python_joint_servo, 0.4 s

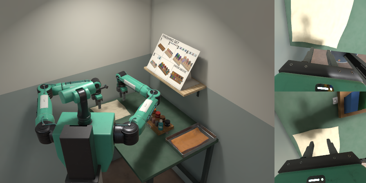R joints 91 25 -86 70 -90 94 -76, 718 -151 120, -1 0 -100, -85 -52 1, 46. L joints 97 21 -95 90 96 -87 10, 605 36 119, 0 0 -100, -86 -52 0, 46. Torso joints 541. Base. Camera -1059 -337 1321, 84 3 -54, 3 -100 -1
right.servo_j([1.583, 0.433, -1.508, 1.225, -1.578, 1.642, -1.329])
right.gripper.move(0.046)
left.servo_j([1.693, 0.367, -1.661, 1.579, 1.678, -1.519, 0.178])
left.gripper.move(0.046)
torso.move(0.541)
base.move(0.000, 0.000, 0.000)

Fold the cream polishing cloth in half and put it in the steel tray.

right.servo_j([1.582, 0.381, -1.512, 1.121, -1.590, 1.628, -1.376])
left.servo_j([1.688, 0.357, -1.673, 1.507, 1.680, -1.510, 0.105])
